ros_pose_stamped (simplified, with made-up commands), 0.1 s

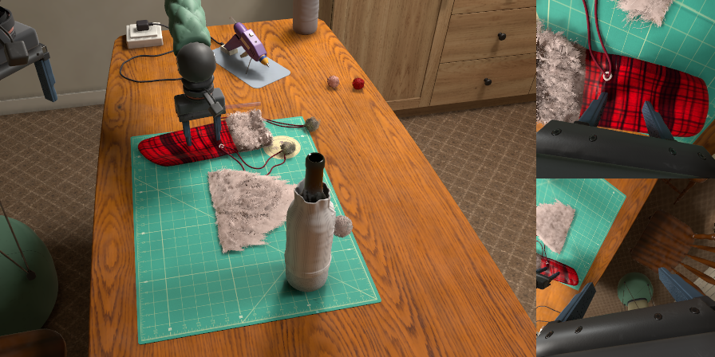R 751 -27 372, 0 0 -100, 0 -100 0, 110. L 720 419 21, 0 0 -100, -61 -79 0, 61. Camera 1446 -398 861, -41 62 -67, 84 55 0
right_pose: {position: {x: 0.7515, y: -0.0272, z: 0.3724}, orientation: {x: 1.000, y: 0.000, z: -0.001, w: 0.001}}
right_gripper: {position: 0.1100}
left_pose: {position: {x: 0.7201, y: 0.4186, z: 0.0207}, orientation: {x: 0.946, y: -0.324, z: -0.001, w: 0.002}}
left_gripper: {position: 0.0610}

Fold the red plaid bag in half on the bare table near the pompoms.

right_pose: {position: {x: 0.7515, y: -0.0272, z: 0.3724}, orientation: {x: 1.000, y: 0.000, z: 0.000, w: 0.001}}
left_pose: {position: {x: 0.7205, y: 0.4180, z: 0.0120}, orientation: {x: 0.946, y: -0.324, z: -0.001, w: 0.002}}
